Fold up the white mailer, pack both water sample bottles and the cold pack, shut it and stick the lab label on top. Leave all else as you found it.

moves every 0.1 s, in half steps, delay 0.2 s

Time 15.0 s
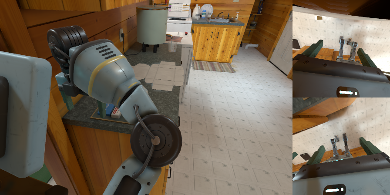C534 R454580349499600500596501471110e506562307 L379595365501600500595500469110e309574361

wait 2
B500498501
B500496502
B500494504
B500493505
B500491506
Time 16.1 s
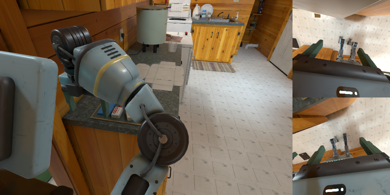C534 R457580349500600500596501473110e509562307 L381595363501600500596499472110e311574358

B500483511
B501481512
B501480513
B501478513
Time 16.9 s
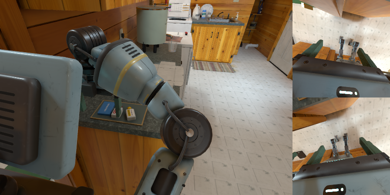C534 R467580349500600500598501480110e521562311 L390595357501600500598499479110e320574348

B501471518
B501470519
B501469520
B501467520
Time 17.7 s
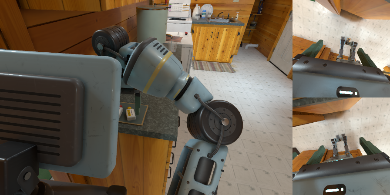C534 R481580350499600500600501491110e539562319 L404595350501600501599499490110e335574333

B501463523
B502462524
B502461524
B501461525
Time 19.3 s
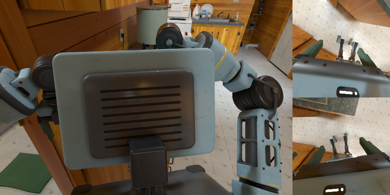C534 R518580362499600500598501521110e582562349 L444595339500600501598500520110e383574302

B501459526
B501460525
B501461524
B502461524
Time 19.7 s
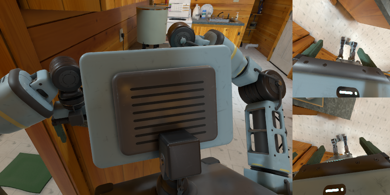C534 R526580367499600500596501529110e592562359 L455595338500600501596500527110e396574297

B502462524
B502462524
B501464523
B501464523
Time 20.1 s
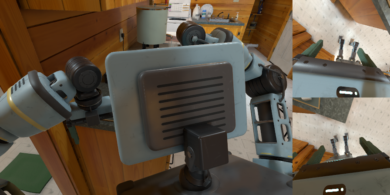C534 R534580372499600500594501535110e600562369 L465595338500600501594500534110e410574292

B501465522
B501466521
B501467520
B501468520
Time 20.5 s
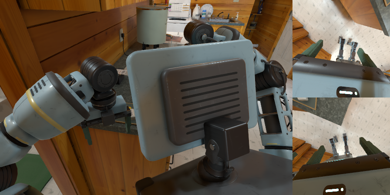C534 R541580377499600500591501542110e607562379 L474595338500600501591500541110e422574289

B501470520
B501471518
B501472517
B501473517
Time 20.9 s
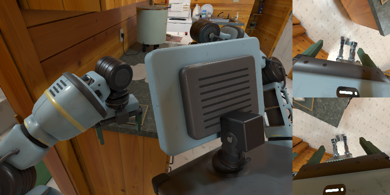C534 R547580382499600500588501547110e613562387 L482595339500600501589500546110e434574287

B501475516
B501476515
B501477514
B501479513
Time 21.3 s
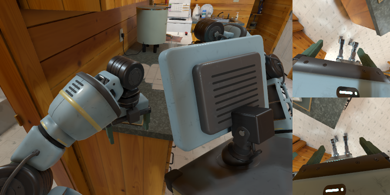C534 R551580386499600500586501551110e617562395 L489595340500600501586500550110e443574286

B500481512
B500483511
B500484510
B501485509
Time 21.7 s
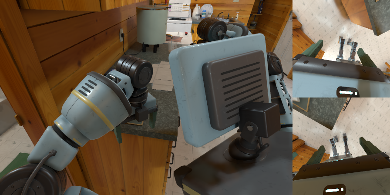C534 R555580390499600500584501554110e620562402 L494595342500600501584500554110e451574286

B501487508
B500489507
B500491506
B500493505
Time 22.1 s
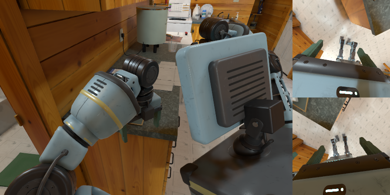C534 R557580392499600500582501557110e622562406 L498595343500600501583500556110e456574286

B500495504
B500496502
hold
B500499501
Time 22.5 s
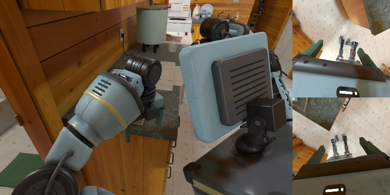C534 R558580393499600500582501558110e623562408 L500595343500600501582500557110e459574285

B501498501
B501496502
B502495502
B502493503
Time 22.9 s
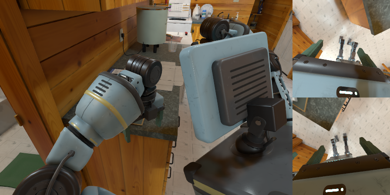C534 R558580394499600500581500558110e623562409 L500595343500600501582499557110e460574286

B503491503
B504489504
B504487505
B505485506
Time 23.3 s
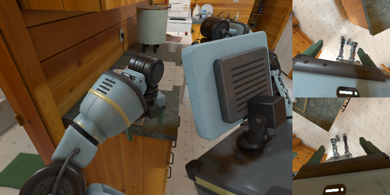C534 R559580396499600500581501559110e624562412 L501595345500600501582499558110e462574287

B505484507
B506482508
B507480508
B507478509
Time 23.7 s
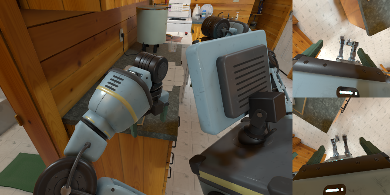C534 R562580401499600500580501560110e626562417 L505595349500600501581499559110e465574290

B507477509
B508476510
B509474511
B510472511
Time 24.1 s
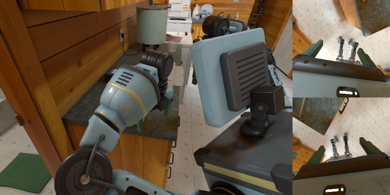C534 R565580408499600500578501562110e629562426 L509595354500600501579499561110e471574294

B510471512
B510470512
B510469513
B511467513
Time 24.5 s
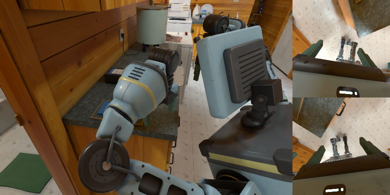C534 R568580418499600500576501565110e631562437 L515595362500600501577500564110e479574300

B512466514
B512465514
B512464515
B512463515
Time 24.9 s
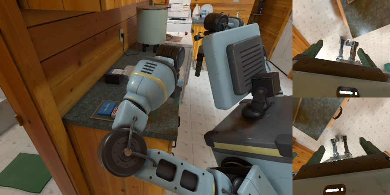C534 R572580428499600500573501568110e634562450 L521595371500600501574500567110e487574307

B513463515
B513462516
B514461516
B514460516
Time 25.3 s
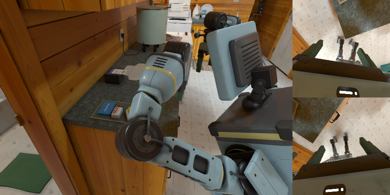C534 R576580441499600500570501571110e637562465 L527595381500600501571499570110e496574316

B514460516
B513460517
B513459517
B514459517
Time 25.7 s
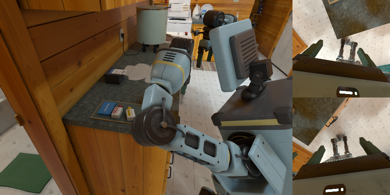C534 R579580455499600500567501575110e639562482 L533595392500600501567500574110e506574326

B514459517
B514459517
B514459517
B514459517
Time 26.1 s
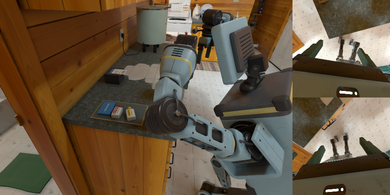C534 R581580469500600500563501578110e640562499 L539595404500600501564499577110e515574336

B514459517
B514459516
B514459516
B514460516
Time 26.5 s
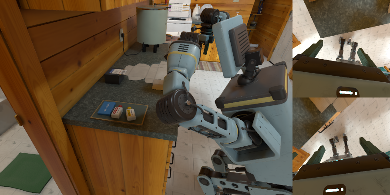C534 R584580483500600500559501581110e640562516 L544595416500600501560500580110e524574347

B513461516
B513462516
B513463516
B513463515
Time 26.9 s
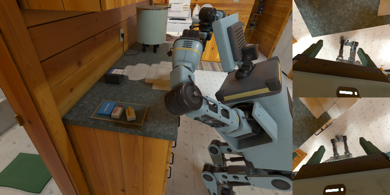C534 R585580497500600500555501584110e640562533 L549595428500600501556499583110e532574359

B512464515
B512465514
B512465514
B511466514
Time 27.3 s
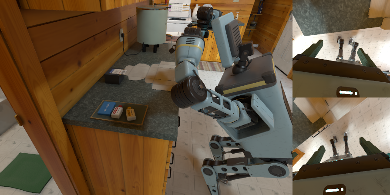C534 R585580510500600500551501586110e639562548 L553595440500600501552500586110e539574369

B511468513
B510469512
B510471512
B509472512
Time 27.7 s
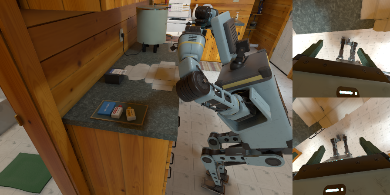C534 R585580521500600500547501588110e637562562 L556595450500600501548500588110e544574379

B509473511
B509475510
B508477510
B507478509
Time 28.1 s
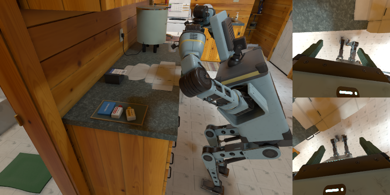C534 R585580531500600500544501590110e635562574 L558595459500600501545500589110e549574388

B507479508
B506481507
B506483507
B505485507
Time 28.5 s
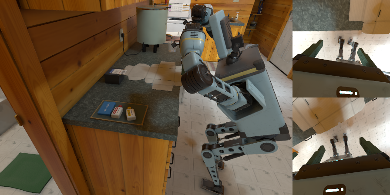C534 R584580539500600500542501591110e633562583 L559595466500600501543500590110e552574395

B504487506
B504489505
B503490504
B503492503
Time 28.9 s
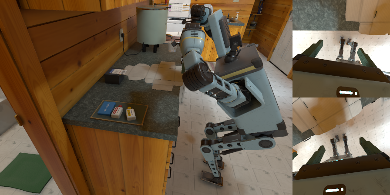C534 R584580544500600499540501592110e632562590 L560595470500600501541500591110e555574400

B502494502
B501496502
B501497501
hold
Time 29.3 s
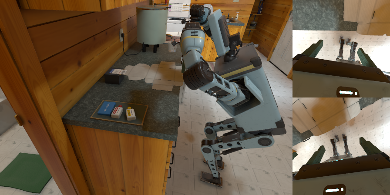C534 R584580546500600499539501592110e631562593 L560595473500600501540500591110e556574402

hold
hold
hold
hold
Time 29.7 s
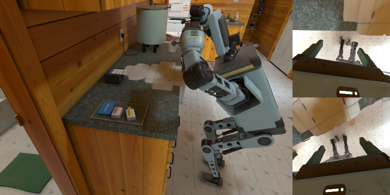C534 R583580547500600499539501592110e631562594 L560595473500600501540500592110e556574403

hold
R500498500 L500498500
R502490500e502490498 L500490500e492502506
R502478498e506476498 L502478500e488500512
R502468498e506466496 L502468500e488488510
R500458500e506458494 L500460500e496474506
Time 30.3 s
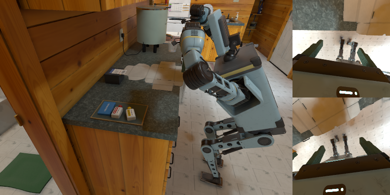C534 R584579547500600500539501592110e631562594 L560594473500600501540499591110e555574403

R500448500e506454492 L500450498500500502500e504460504
R502446500500500502500e506452490 L502444498e508452502
R502450498e506454492 L502450500e508454502
R500456500e506456492 L500456500e506456500
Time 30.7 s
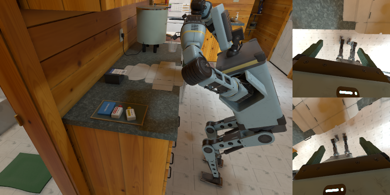C534 R584570546500600500539501592110e633553592 L560585473499600501540500592110e554568405

R498460500e504458492 L498460500e506458498
R500458500e504458492 L500458500e506458500
R502458500e504458494 L500458500e506458500
R502458500e504458494 L500458500e506458498
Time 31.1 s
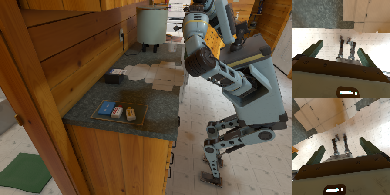C534 R584560546499600499539501592110e634543591 L561575473499600501540500591110e556559405

R500460500e504458494 L500460500e506460498
R500458500e504458494 L500458500e506458498
R500456500e504458494 L502458500e508458498
R500456500502500502500e506458494 L502458500e508458498
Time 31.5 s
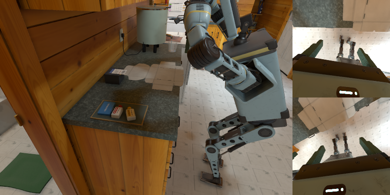C534 R584551546499600500539501592110e635534589 L561566473499600501540500592110e557550405

R500462500e506460494 L500460500e506460498
R502460498e506458494 L500458500e508460498
R500460500e506460494 L500460500e508460498
R500462500e506460494 L500462500e508462498
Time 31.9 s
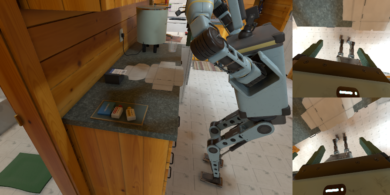C534 R584541546498600500539500592110e636525588 L561557473499600501540500592110e559540405

R498466500e506462494 L500466500e508464498
R498472500500500498500e506464494 L498472500e508466496
R496482502498500498500e506470496 L496482502e510470496
R494496502498500498500e502486500 L494494502500500498500
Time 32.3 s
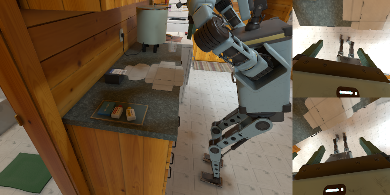C534 R585533546498600500539500592110e638517587 L561548472499600501540500591110e561532405

R494504504 L496504502
hold
hold
hold
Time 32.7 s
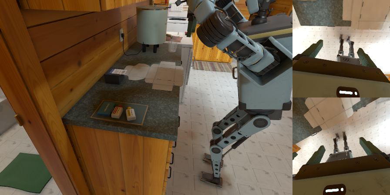C534 R583531547500600499539501592110e638513586 L560547473500600501540499591110e562528404

hold
R500500498
R498502496498500500500
R498504490494502500500
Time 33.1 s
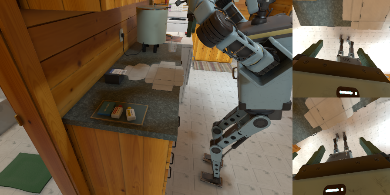C534 R583531547500600499539501592110e638513586 L560547473500600501540499591110e562528404

R498508484490502500500
R496512478486504498500
R494514470480506498500
R492516462476508496500e494512506
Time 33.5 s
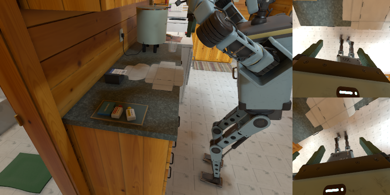C534 R583533545500600495540504591110e637514587 L560547473500600501540499591110e562528404

R492516456472510494500e494512506
R494516450468512494500e492520512
R494514444464514492500e490528516
R494510440460516488500e488528514
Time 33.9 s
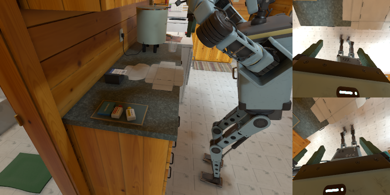C534 R581536537502598479546518587110e636517588 L560547473500600501540499591110e562528404

R496506436456520482500e488530514
R496500434454522478500e488532514
R496492434450524474500e486538516
R494480434448528468500e490538518
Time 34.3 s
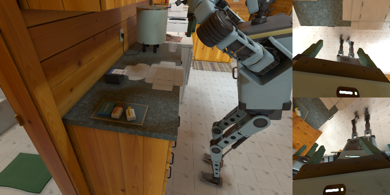C534 R580538524506587451558536573110e633523591 L560547473500600501540499591110e562528404

R490474438446530460500e490544518
R486466444444532454500e490546518
R480460454442534446500e492550520
R472454466442534440500e492550518
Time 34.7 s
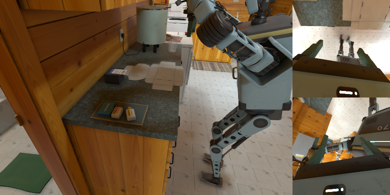C534 R579535510511561421580542544110e630531594 L560546473500600501540499591110e562528404

R464452478440532432500e494554518
R452456492440532426500
R440458508440532420500
R430472522440528414500
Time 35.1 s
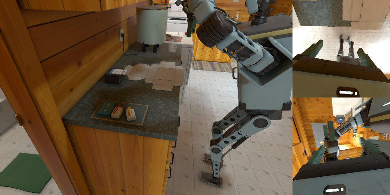C534 R573526502507517402599511509110e628542598 L560547473500600501540499591110e562528404

R420486534440526408500
R412506546440524404500
R410530554440522400500
R408556558440520396500
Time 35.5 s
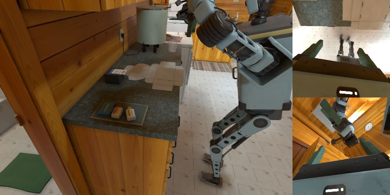C534 R559519506482477404586449497110e628554601 L560547473500600501540499591110e562528404

R412580560440518394500
R422604558442518394500
R436628550442516392500
R452648542444516392500
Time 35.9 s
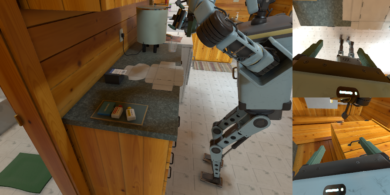C534 R539530518445466423527406522110e630567603 L560546473500600501540499591110e562528404

R472662532448514392500e514552504
R492662522454514396500e514544502
R510658514460516400500e512530502
R524640514470518408500
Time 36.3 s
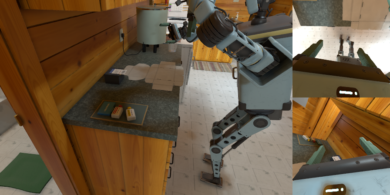C534 R528561527420494440461429559110e633578605 L560546473500600501540499591110e562528404

R532628518480520414500
R536606526488524420500e500484504
R540586534496526426500e498470506
R544566542502528434500e498464506
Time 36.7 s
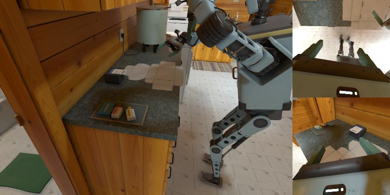C534 R532592531423537447439483577110e635583605 L560546473500600501540499591110e562528404

R548556548506530440500e498464506
R550546552508530444500e498462504
R552538552508530448500e498464504
R552526550510530452500e498466502
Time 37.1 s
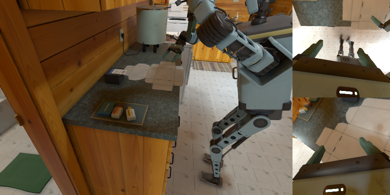C534 R542608539441571461456512589110e635576607 L560546473500600501540499591110e562528404

R554522548510530456500e500470502
R552510544512528460500e500470502
R552508544512526464500e502472502
R548504538512524468500e500476500
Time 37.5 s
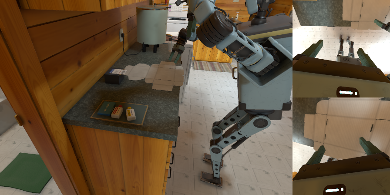C534 R553614550463590477482517597110e635569607 L560546473500600501540499591110e562528404

R544498536512522472500e502478500
R542498532510520474500e500482500
R536496528510518478500e502484502
R530496524508516482500e500486500
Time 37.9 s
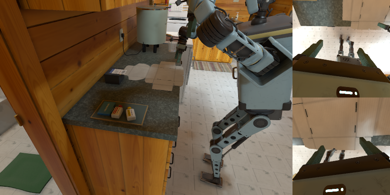C534 R564615558483598490504510599110e635564608 L560546473500600501540499591110e562528404

R524494518508512486500
R520494514506508490500
R514496510504506492500
R510498506502504494500
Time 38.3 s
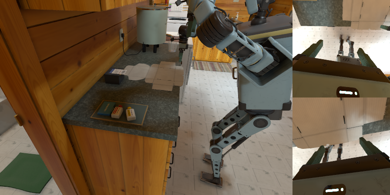C534 R570614564496600498517503599110e636561608 L560546473500600501540499591110e562528404

hold
hold
hold
B502500500
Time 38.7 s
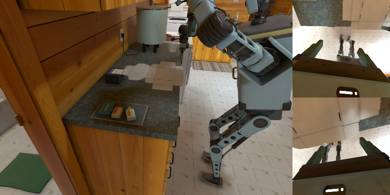C534 R573614565500600500520500598110e636560608 L560546473500600501540499591110e562528404

B512498500
B527496501
B542494501
B553493501
B557492501
